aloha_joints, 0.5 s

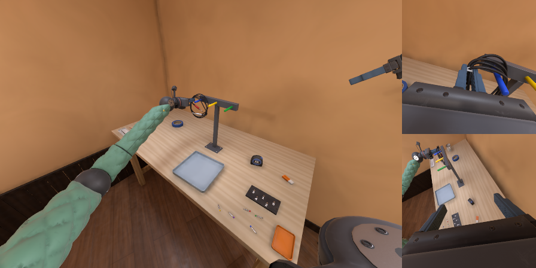R joints 68 131 -53 110 -40 60 -31, 393 -776 548, 73 26 -64, 26 -96 -9, 110. L joints 68 -1 -54 66 -103 30 -18, 992 -347 352, 43 -89 -13, -89 -44 10, 12. Torso joints 669. Camera 143 -46 649, 77 -33 -54, -40 -92 0
[1.181, -0.014, -0.936, 1.147, -1.793, 0.516, -0.309, 0.11, 1.186, 2.288, -0.928, 1.923, -0.704, 1.055, -0.546, 1.00, 0.669]

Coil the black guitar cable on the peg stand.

[1.174, -0.056, -0.953, 1.062, -1.754, 0.463, -0.516, 0.00, 1.186, 2.288, -0.928, 1.924, -0.704, 1.054, -0.545, 1.00, 0.669]
